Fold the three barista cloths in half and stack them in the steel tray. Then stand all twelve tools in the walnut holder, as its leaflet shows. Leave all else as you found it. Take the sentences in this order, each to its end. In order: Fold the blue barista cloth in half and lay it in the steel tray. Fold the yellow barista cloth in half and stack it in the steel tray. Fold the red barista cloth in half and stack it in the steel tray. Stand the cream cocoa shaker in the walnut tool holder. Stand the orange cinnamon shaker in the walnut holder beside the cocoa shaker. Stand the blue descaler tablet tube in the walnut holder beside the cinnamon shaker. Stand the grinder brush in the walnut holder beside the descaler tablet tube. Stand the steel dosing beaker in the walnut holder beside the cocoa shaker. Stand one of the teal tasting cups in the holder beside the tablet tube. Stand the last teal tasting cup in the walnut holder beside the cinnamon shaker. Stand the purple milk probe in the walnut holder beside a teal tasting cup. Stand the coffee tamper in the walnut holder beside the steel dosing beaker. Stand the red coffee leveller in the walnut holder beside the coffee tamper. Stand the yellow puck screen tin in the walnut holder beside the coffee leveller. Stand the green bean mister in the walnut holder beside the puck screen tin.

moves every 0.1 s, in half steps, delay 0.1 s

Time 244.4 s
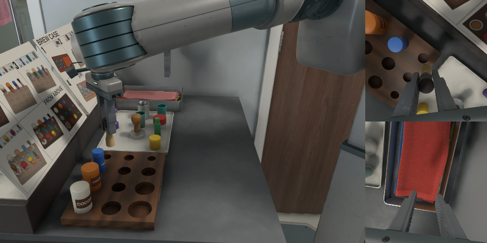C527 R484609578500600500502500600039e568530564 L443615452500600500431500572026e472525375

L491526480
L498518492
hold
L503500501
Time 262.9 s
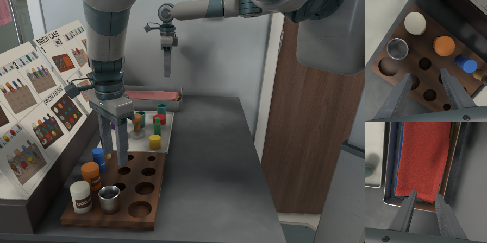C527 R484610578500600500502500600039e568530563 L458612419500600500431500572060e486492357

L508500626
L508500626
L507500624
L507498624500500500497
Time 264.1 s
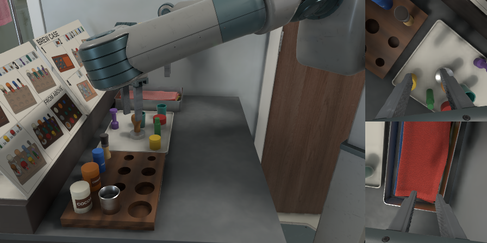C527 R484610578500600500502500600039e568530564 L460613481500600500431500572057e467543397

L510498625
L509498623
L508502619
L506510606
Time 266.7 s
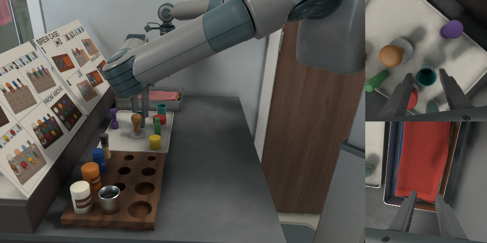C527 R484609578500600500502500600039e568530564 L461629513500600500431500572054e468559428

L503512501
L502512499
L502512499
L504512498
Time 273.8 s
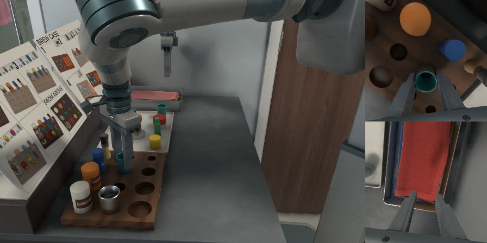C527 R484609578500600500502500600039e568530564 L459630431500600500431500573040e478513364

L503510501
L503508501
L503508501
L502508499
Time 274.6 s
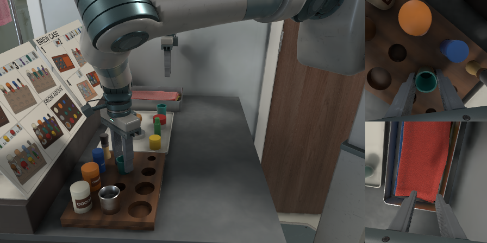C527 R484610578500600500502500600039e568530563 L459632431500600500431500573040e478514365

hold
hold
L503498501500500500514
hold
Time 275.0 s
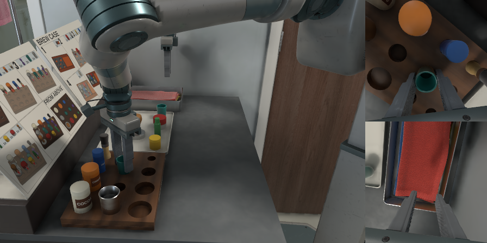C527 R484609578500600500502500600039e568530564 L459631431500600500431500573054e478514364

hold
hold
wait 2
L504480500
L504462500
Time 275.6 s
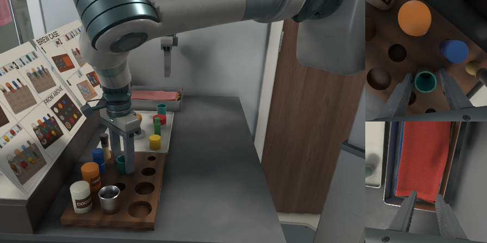C527 R484609578500600500502500600039e568530564 L459631431500600500431500573054e478514364

L502434499
L504416503
L508410523500502500500
L514416550
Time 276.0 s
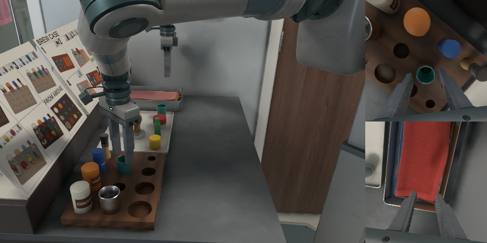C527 R484609578500600500502500600039e568530564 L459619432500600500431500573054e479506362

L521444580
L525472603
L528494617
L529500623
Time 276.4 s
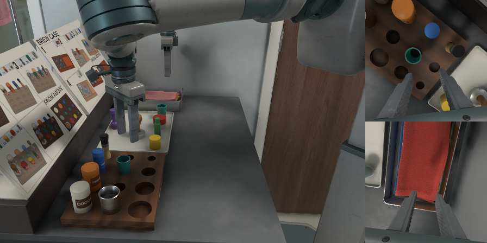C527 R484609578500600500502500600039e568530563 L462613447500600500432500573054e475517368

L530502625
L532502624
L531502622
L531502622
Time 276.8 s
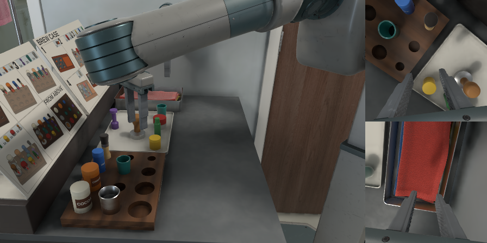C527 R484609578500600500502500600039e568530564 L467613468500600500432500573054e470537383

L529502623
L530502625e485572630
L530500625
L531500622
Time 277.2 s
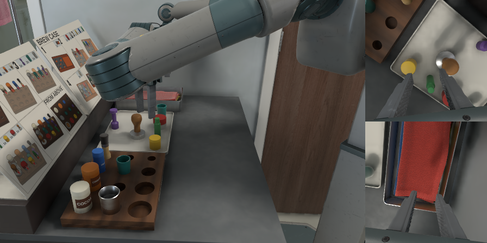C527 R484609578500600500502500600039e568530564 L471614489501600500432501573054e467550404

L531500622
L531502622
L532500624
L531498622
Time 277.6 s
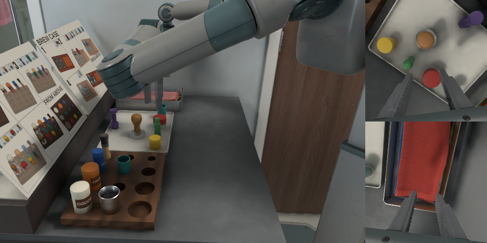C527 R484610578500600500502500600039e568530564 L476615509501600500432501573054e468558426

L530498616
L529502607
L524520580
L517538552
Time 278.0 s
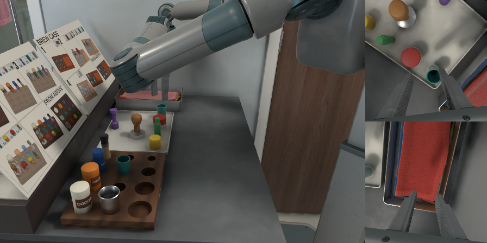C527 R484610578500600500502500600039e568530564 L480616528501600499432501573054e471561444

L509544525
L505540509
L503526501
hold
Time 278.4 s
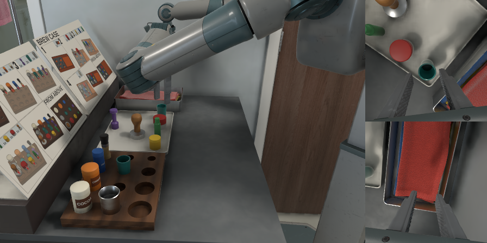C527 R484609578500600500502500600039e568530564 L481623531500600500432500573054e473564447

hold
L503498501
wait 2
L502500499
L500504500
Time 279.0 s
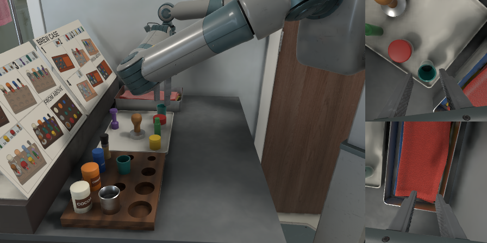C527 R484609578500600500502500600039e568530564 L481623531500600500432500573054e473564446

L500510500
L501512502500498500500
L501512502
L501512502
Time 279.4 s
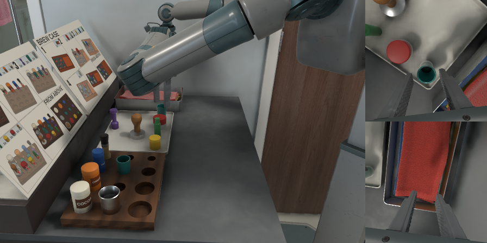C527 R484610578500600500502500600039e568530564 L480626531500600500431500573054e473565446

L502512499
L502512499
L502512499
L503512501
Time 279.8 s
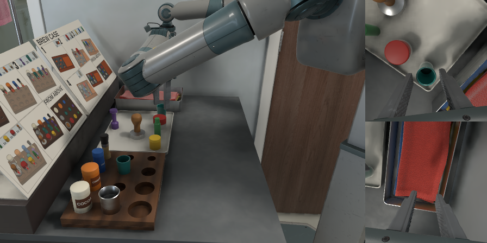C527 R484609578500600500502500600039e568530564 L480628531500600500431500572054e474566446

L503512501
L503512501
L502512499
L502514499
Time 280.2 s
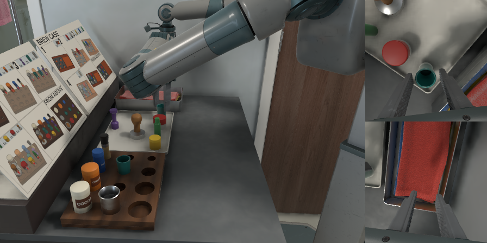C527 R484610578500600500502500600039e568530564 L480630531500600500431500572054e474567446

L504514498
L504512500
L503512501
L503510501
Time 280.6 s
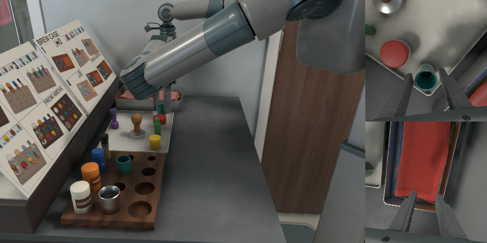C527 R484609578500600500502500600039e568530564 L480633531500600500431500573054e475568446

L502506499
hold
hold
hold
L502498499498500501496
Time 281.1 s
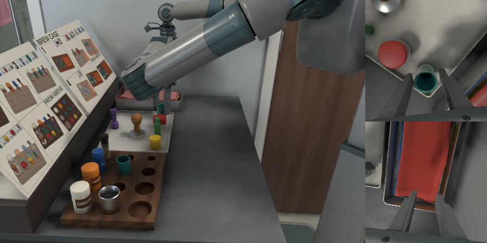C527 R484610578500600500502500600039e568530564 L480634531500600500431500573054e475568446

hold
L503498501500500500496
hold
L502498499501500502496
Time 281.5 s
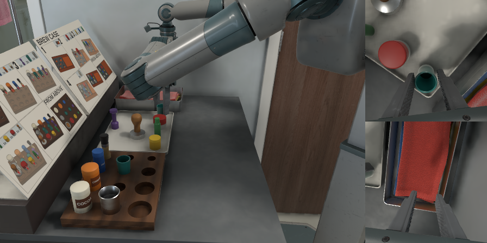C527 R484610578500600500502500600039e568530564 L480634531500600500431501573046e475568446

hold
L504498498500500500496
hold
L503498501500500500496
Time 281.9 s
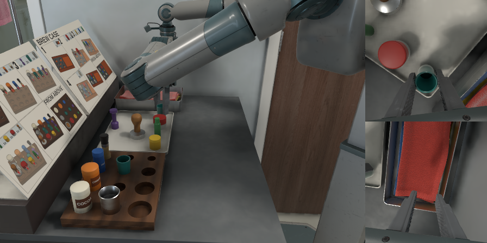C527 R484609578500600500502500600039e568530564 L480634531500600500431500573040e475568446

hold
hold
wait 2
L502482499
L502462499
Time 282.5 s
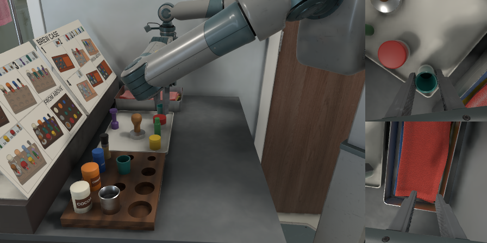C527 R484610578500600500502500600039e568530563 L480634531500600500431500573040e475568446

L502434499
L504414498
L503396494
L500390484e468442500
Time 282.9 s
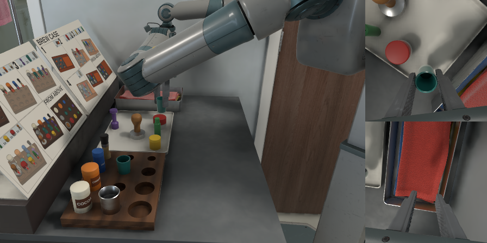C527 R484610578500600500502500600039e568530564 L480622531500600500431500572040e472563446

L493408454e459436468
L488436420e462446432
L482466393e471462402
L480484381
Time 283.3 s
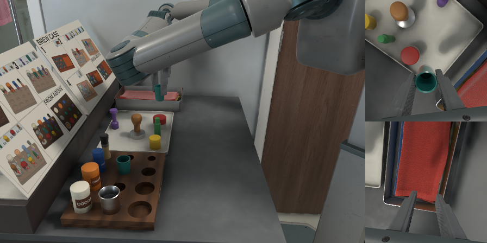C527 R484610578500600500502500600039e568530564 L478609520499600500431499573040e466554437

L480494376
L480496376
L481498378
L481496378
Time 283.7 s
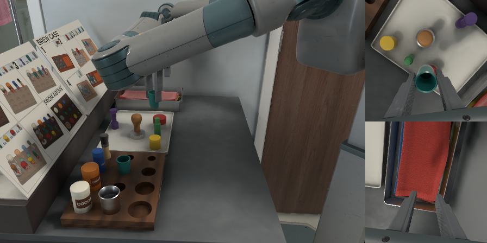C527 R484609578500600500502500600039e568530564 L474609500500600500431499572040e465549416

L479496379
L480496376
L480498376499500498500
L478496377
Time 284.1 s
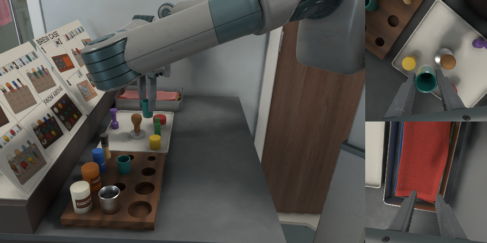C527 R484609578500600500502500600039e568530564 L470609479500600500431500572040e467540394

L479496379
L479496379
L481496378
L480496376
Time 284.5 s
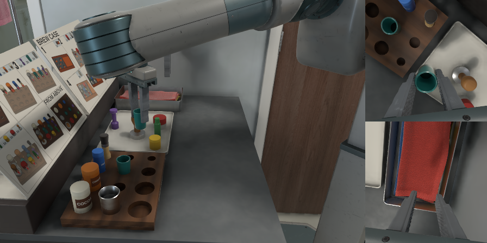C527 R484609578500600500502500600039e568530564 L467609459500600500431500573040e472526376

L480496376
L478496377
L478496377
L478496377
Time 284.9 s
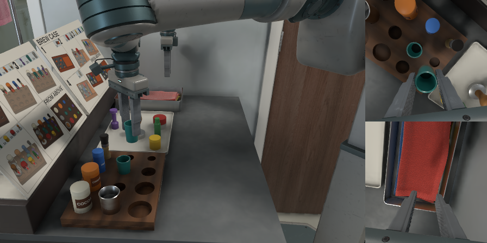C527 R484609578500600500502500600039e568530563 L463609439500600500431500573040e479507362

L481498378
L480502381
L481522396
L486544416
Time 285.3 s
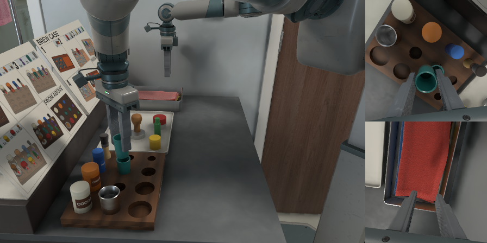C527 R484609578500600500502500600039e568530563 L459610419501600500431500573040e486491356

L492562448
L499566473
L502556492
L504542498
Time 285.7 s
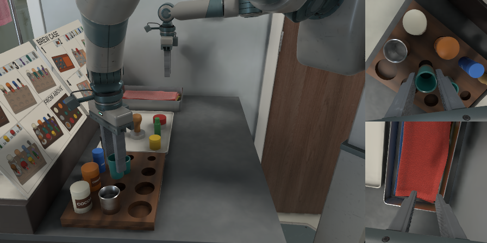C527 R484610578500600500502500600039e568530563 L458621412501600500431501573040e485494357

L504524500
hold
hold
hold
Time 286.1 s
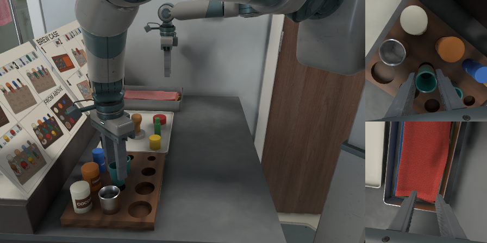C527 R484609578500600500502500600039e568530564 L458624412500600500431500573040e484496358

L503498501
L502502499
L502508499
L502512499
L502512499
L503510501
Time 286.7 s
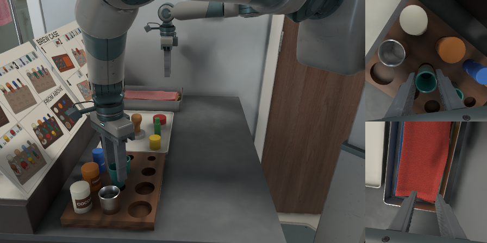C527 R484609578500600500502500600039e568530563 L458626412500600500431500573040e483497358

L503510501
L504508500
L504508498
L502508499
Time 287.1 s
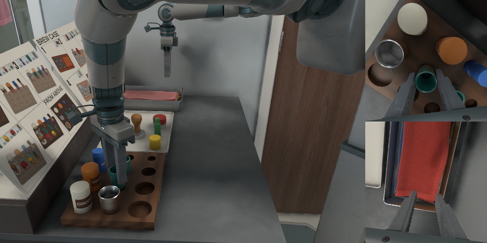C527 R484609578500600500502500600039e568530563 L458628412501600500431501572040e483499359

L502510499
L503510501
L503510501
L503510501
